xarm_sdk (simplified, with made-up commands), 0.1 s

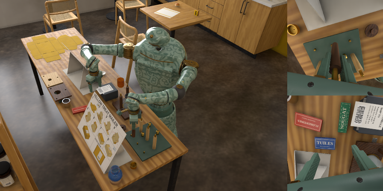R 470 -310 197, 0 0 -100, -98 19 0, 74. L 643 86 175, 0 2 -100, -86 -50 -1, 21. Base. Camera 1548 557 1292, -69 -32 -65, -45 89 4
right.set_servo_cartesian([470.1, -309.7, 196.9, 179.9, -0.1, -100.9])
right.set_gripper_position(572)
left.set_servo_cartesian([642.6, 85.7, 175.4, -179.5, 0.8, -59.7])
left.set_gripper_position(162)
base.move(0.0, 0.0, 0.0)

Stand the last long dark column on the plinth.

right.set_servo_cartesian([469.9, -309.7, 197.1, 180.0, -0.1, -100.9])
left.set_servo_cartesian([608.2, 42.8, 182.8, -179.7, 0.3, -59.7])
left.set_gripper_position(116)
base.move(0.2, -0.1, 0.0)
